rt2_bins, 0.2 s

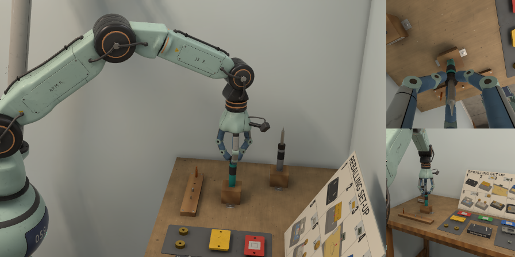R 551 225 938, 1 -1 -100, -78 -63 0, 17, tips 0 -16 146, 15 9 146, -15 8 146. Base. Camera 653 -1252 1696, -14 90 -41, 99 16 2

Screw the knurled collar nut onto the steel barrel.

0 128 128 128 128 128 127 224 128 124 130 134 131 130 122 131 130 128 128 128
